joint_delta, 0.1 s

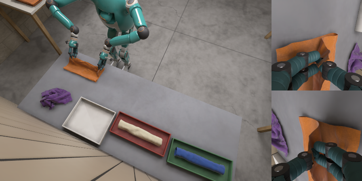R joints 97 59 -83 113 -148 63 92, 619 -115 59, 74 11 -67, -67 1 -74, 0, tips 0 -5 146, 12 3 147, -12 5 147. L joints 101 67 -93 116 -149 57 95, 609 164 51, 73 -10 -68, 68 -1 73, 0, tips 0 5 146, 12 -3 147, -12 -3 148. Torso joints 411. Base. Camera 1120 728 1116, -39 -16 -91, -42 91 2

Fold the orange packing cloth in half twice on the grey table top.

R496499499504489504505500t500515493i500487494m500488494 L497500500501496501502500t500485493i500512494m500513494 B500500500
